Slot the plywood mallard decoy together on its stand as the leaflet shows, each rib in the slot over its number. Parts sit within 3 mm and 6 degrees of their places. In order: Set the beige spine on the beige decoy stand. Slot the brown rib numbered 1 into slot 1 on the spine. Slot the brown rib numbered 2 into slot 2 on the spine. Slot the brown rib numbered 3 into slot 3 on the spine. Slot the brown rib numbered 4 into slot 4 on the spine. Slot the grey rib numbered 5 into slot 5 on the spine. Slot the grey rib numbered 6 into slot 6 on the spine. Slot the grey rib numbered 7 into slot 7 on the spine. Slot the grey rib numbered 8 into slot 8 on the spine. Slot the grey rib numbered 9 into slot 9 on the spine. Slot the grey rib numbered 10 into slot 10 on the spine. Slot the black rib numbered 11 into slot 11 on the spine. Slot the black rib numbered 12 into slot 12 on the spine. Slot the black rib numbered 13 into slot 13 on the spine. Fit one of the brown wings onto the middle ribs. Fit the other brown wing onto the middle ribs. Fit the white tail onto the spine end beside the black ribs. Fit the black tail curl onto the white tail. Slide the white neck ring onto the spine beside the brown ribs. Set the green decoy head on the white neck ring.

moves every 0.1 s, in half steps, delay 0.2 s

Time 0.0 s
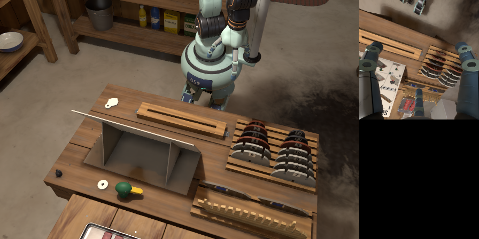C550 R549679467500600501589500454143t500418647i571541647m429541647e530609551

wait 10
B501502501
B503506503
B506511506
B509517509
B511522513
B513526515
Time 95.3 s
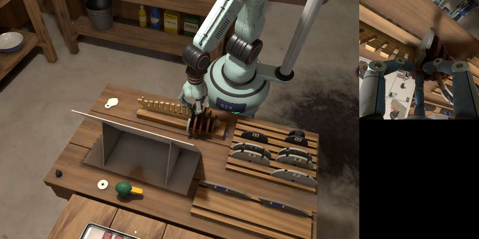C550 R520728451504600496596495472018t500482632i514509632m486509632e565610500

R539448473503528499500t500499500i501500500
R558454457503544499500i501500500
R574464443503558499500
R577482442504562498500
R576494444502564497500
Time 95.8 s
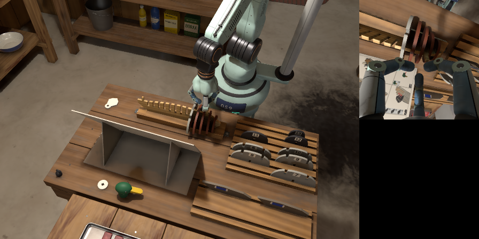C550 R530716444503600497585496447020t500482632i515509632m485509632e571609507

R571504448501564498500
R570510450501566498500
R571516448501566498500
R569518447501564498500
R572524446501564498500
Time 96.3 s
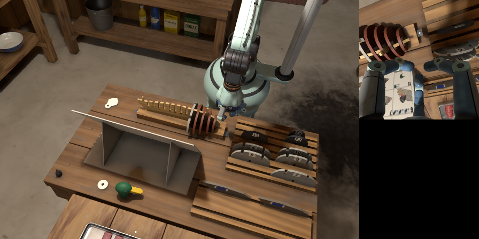C550 R549715430501600499539499408020t500482632i516509632m485509632e569609505

R573530445501562498500
R576536444501558498500
R571538448501550498500
R552536462498534499500
R528530478498518499500
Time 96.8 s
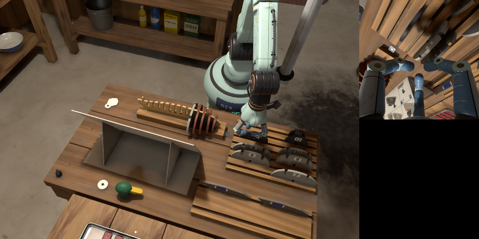C550 R569722416500600501483501401020t500482632i516509633m485509632e568612490

R512518493498508499500
R504508498
R500502500
hold
R500504500
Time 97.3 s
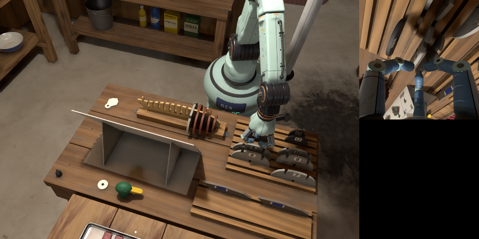C550 R575728412500600500471500404020t500482632i516509633m485509632e569615482

R500522500
R500540500
R500542500
R500536500t500505500i496497500m504498500
R500520500
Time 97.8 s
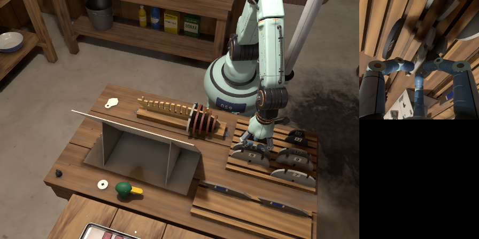C550 R575733412500600500471500404020t500482632i516509633m485509632e569616480

Rt500505500i496497500m504498500
Rt500499500i496497500m504498500
Rt500499500i495497500m499500500
hold
Ri495497499
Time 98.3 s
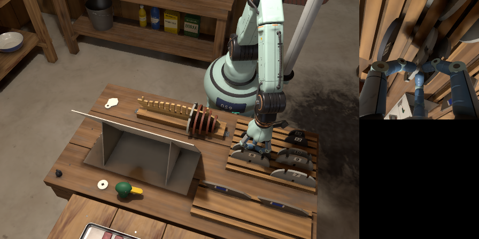C550 R575737412500600500471500404012t500485633i511506633m490507633e569617477

Ri495497499
Rt500502499i498498498m502499499
Rt500505497i495496495m506496496
Rt500508495i492494492m510494494
Rt500509494i491493491m509495493
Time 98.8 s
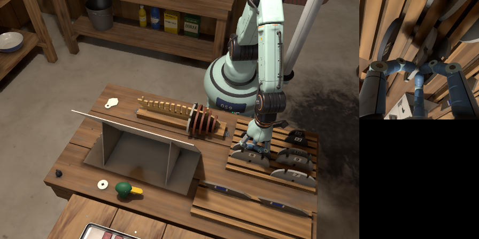C550 R575737412500600500471500404010t500484633i507505633m488507632e569617477

R500498500t500509495i491493492m507495495
R500480500
R499458502501498498500
R488436507501488498500
R473420513500474500500
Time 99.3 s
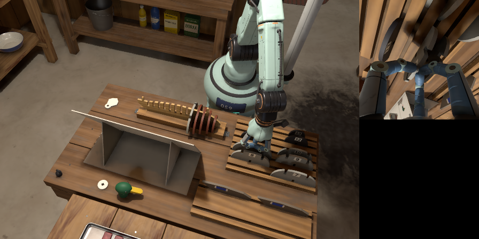C550 R575734411500600500471500404005t500486632i505506632m492506630e569617478

R452412524500458500500
R432410535501446498500
R421422542499438497500
R417434549498434499500
R416448553499432502500
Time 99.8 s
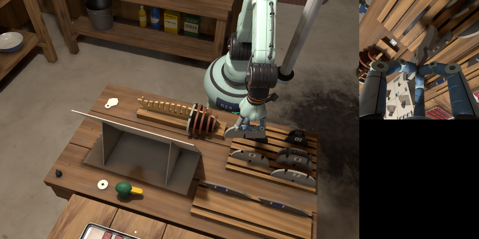C550 R563712418502600500506500400005t500486632i505506632m492506631e568611494

R414460557500432500500
R409474561500432500500
R408486562499432502500
R405498567499434502500i493491493
R402510572499436502500
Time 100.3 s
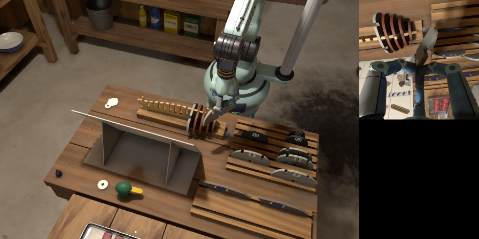C550 R540701433505600498564496423005t500486632i505506632m492506631e570609507

R407524571499442502500
R419536564499452502500
R442540546501468503500
R467538526502482501500
R485524512502492501500
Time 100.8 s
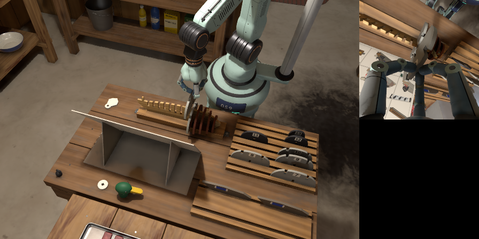C550 R516706450506600498594493466005t500486632i505506632m492506631e572609506

hold
hold
hold
R500506500497500501500
R502510501494500501500
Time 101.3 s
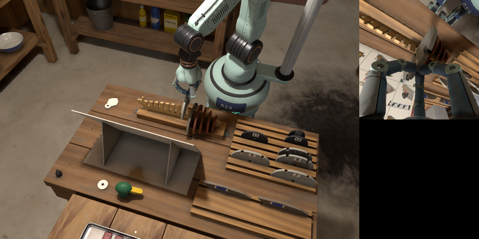C550 R513710452506600499595494471005t500486632i505506632m492506631e569609504

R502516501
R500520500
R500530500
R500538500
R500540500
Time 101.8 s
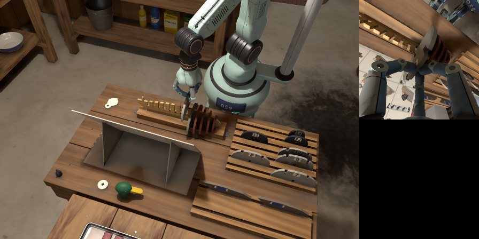C550 R514715452505600496596494471005t500486632i505506632m492506631e568609503

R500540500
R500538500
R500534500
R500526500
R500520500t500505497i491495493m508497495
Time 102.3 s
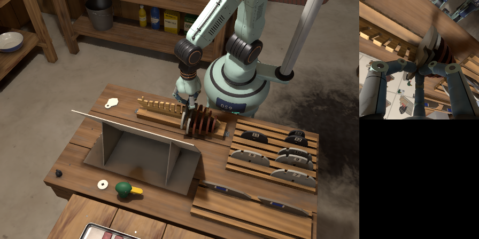C550 R513725452505600496596494471004t500487632i504505632m492505631e565610499

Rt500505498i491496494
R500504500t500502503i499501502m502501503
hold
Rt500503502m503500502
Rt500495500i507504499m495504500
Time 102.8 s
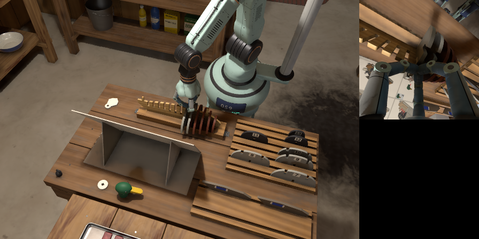C550 R513728452505600496596494471000t500491632i505503633m492503632e562611497

Rt500491500i510505499m492505499
Rt500492499
hold
hold
hold
R500496500
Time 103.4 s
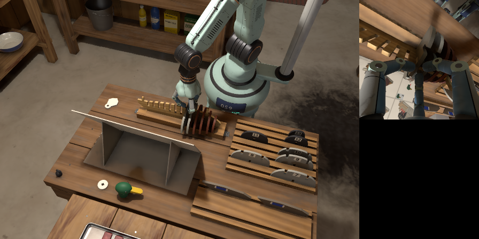C550 R513728452505600496596494471018t500483633i515508633m485508632e562611497

R502480501
R505464496
R522460483500502500500
R542466468501508498500t500499500
R569474447501522498500
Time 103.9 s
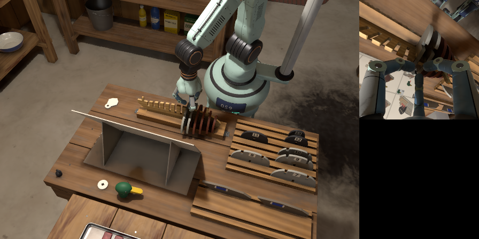C550 R514723452505600496595494471019t500483632i515509633m485509632e565610499

R591482432503534499500
R602490425503544499500
R602496425501550498500
R603502424501556498500
R604506422502560497500
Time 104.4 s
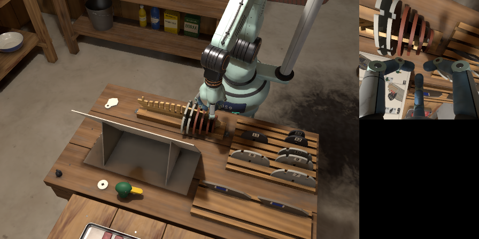C550 R536718436503600498583496445020t500482632i515509633m485509632e568609503

R604508422502564497500
R604508422501566498500
R603510424501566498500
R604512422501564498500
R604512422500562500500
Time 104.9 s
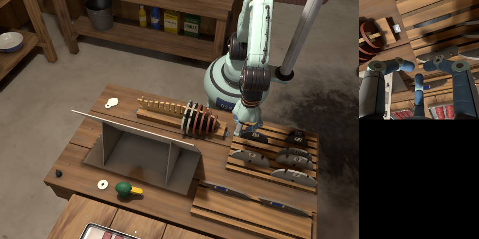C550 R564719415501600499539499408020t500482632i515509633m485509632e567612492

R604514422500558500500
R604516422498554499500
R603516424498548499500
R595518430499536497500
R584522439501524498500
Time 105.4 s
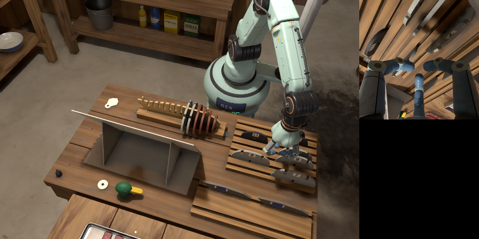C550 R593722395499600500486500401020t500482632i515509633m485509632e574620472

R558524457500512500500
R531522474498504499500
R512514489
hold
hold
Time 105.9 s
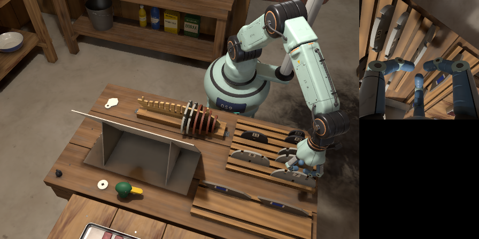C550 R609727383499600501471501404020t500482632i515509633m485509632e583630458

hold
R500522500
R499542502498500499500
R500544500
R500534500t500505500i495498500m504498500
R500520500
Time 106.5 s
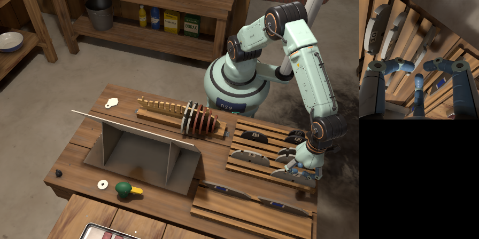C550 R609732383500600500471500404020t500482632i515509633m485509632e583631457

Rt500505500i495497500m504498500
Rt500499500i495497499m504497500
Ri495496499m499500500
Ri495496499
Ri495497500
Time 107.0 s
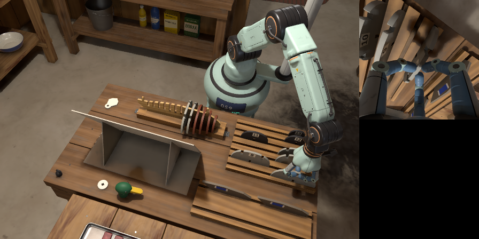C550 R609737383500600500471500404011t500485633i511507634m489507633e584633455

Rt500502499i498498498m503498499
Rt500506497i495496495m508496496
Rt500509495i492494492m511494493
Ri492493492
Rt500509495i491492492m508494494
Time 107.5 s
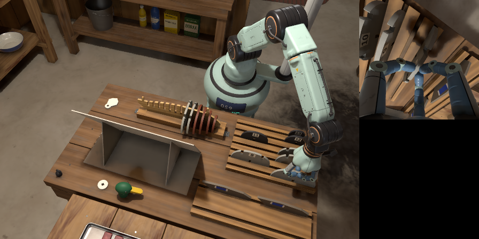C550 R609737383500600500471500404007t500484633i506505633m490506632e584633455

R500496500
R500480500t500507496i493493493m506495495
R497460501t500506497i495493494m505496496
R485440509500496500500
R469428518500490500500
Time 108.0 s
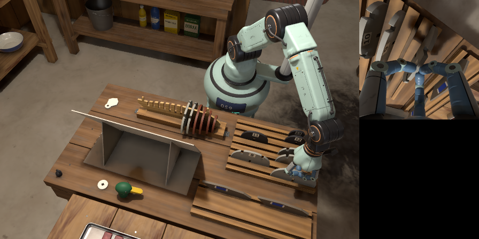C550 R609734383500600500471500404005t500486632i506505633m493506631e584632456

R442426534500480500500
R418432547500468500500i494493494
R404442557500460500500t500507496i493492493m506495495
R400454564502456501500t500508495i492492492m507495494
R396460567502450501500i492491492m508494494
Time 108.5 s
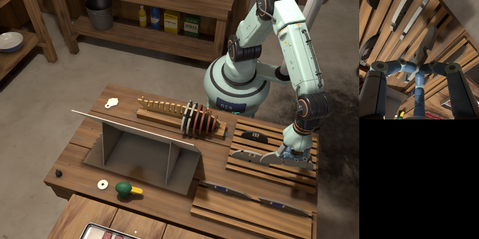C550 R594716391501600499489499401005t500486632i506505633m493506631e576622468

R397466569500448500500
R395470571500446500500
R394474573502442501500
R396476574502440501500
R396478574499442502500
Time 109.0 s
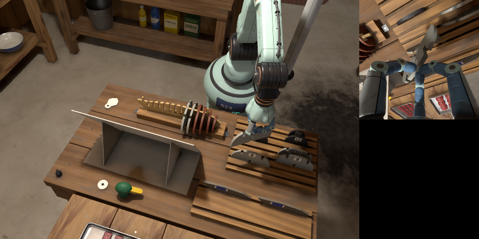C550 R566706410503600498537497407005t500485632i506505633m493505631e568612490

R397482576499444502500
R396484578499444502500
R395488580500448500500
R398492578502452501500
R398500578501456503500
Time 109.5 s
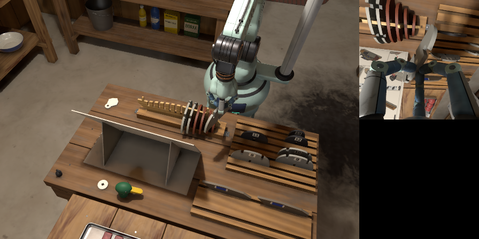C550 R538701430505600498579495439005t500485632i506505633m493505631e569609505

R400508579501462503500
R411520573501474503500
R424532563501482503500
R454540539
R477542518i492490491
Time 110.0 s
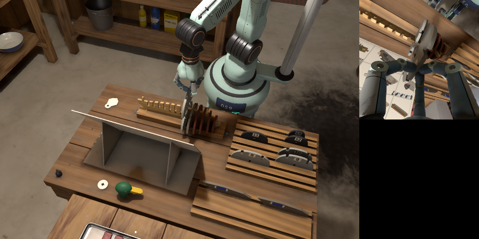C550 R513703450506600498595494469005t500485632i506505633m493505631e571609505

R491526506
hold
hold
R500500500
R500502500
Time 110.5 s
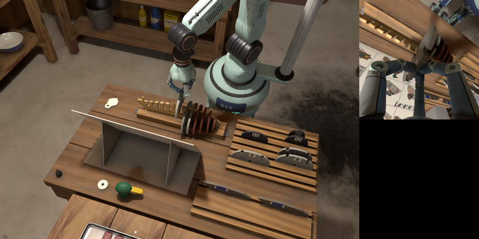C550 R508709454505600498596495471005t500485632i506505633m493505631e568609502

R500510500
R503518499500502500500
R503526499
R500532500
R500540500
R500546500i493489491
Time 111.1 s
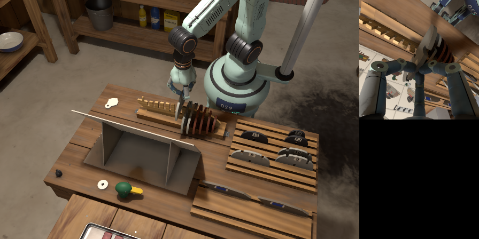C550 R508713454505600498595495470005t500485632i506505633m493505631e566610501

R500546500
R500542500
R500534500
R502524501
R502512501
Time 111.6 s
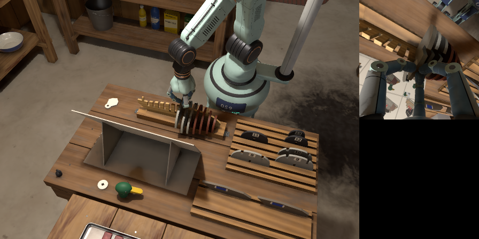C550 R508725454505600499595495470005t500485632i506505633m494505631e561611497

hold
R500500500
hold
Rt500507496i494493494m505496495
Rt500502499i498497498m502499498
Rt500499500i501500500m499500500
Rt500497500i503502500m497502500
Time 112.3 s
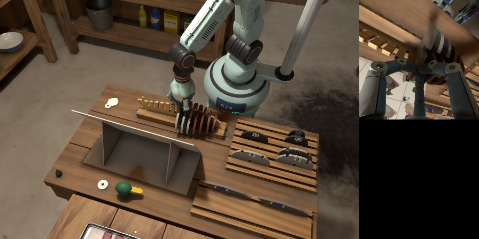C550 R508728454505600498595495470005t500485632i506505633m493505631e560612496

Rt500495500i505503500m495503500
Rm496502500
Rt500499500i506503500m495502501
Rt500502500i505502500
R500496500m497501501
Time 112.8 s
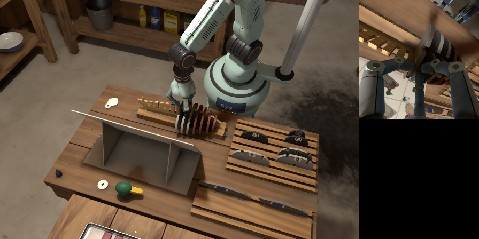C550 R508728454505600498595495470017t500480633i511508633m488508631e560612496

R500482500500502500500
R504464498500504500500t500501500
R521454482500512500500
R541454465502524501500i501500500m499500500
R568460446503540499500
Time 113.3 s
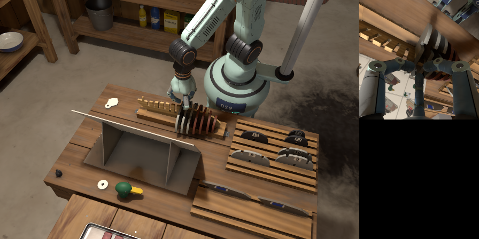C550 R509723453505600498594495467019t500482633i515509633m486509632e562611497

R583468432503554499500t500499500
R588480428503562499500
R591490428501566498500
R587502430500568500500
R585510431500568500500
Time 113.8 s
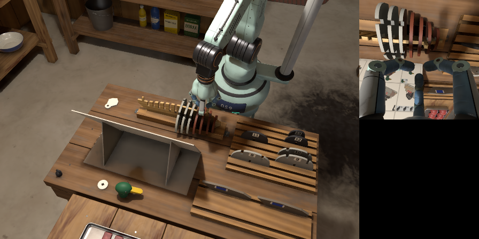C550 R529714438503600500570498429020t500482633i516509633m485509632e568609502

R582516431498566499500
R585522431498568499500
R587528430501568498500
R590532429501564498500
R586534432498556499500
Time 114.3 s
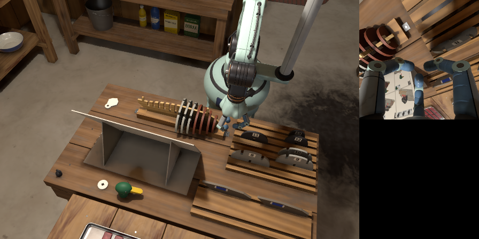C550 R552718419500600500514500401021t500481633i516509633m485509632e566611495

R578536438498546499500
R555534454498530499500
R531530474498516499500
R512518489
hold
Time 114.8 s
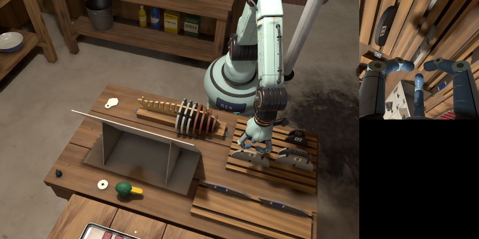C550 R571726404499600501472500404021t500481633i516509633m485509632e568617478

hold
hold
R502522501
R502540501
R502544501
R500536500t500505500i495497500m504498500
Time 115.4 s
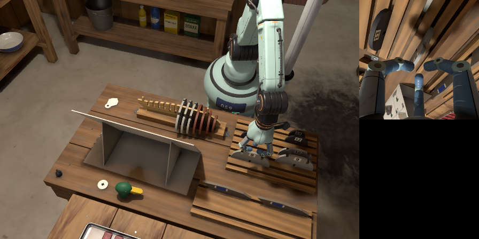C550 R572730403500600500471500404021t500481633i516509633m485509632e569618475

R500520500
Rt500505500m504498500
Rt500499500i495497500m504498500
R500500500i495497499m499500500
Rt500499499i495497499m499500500
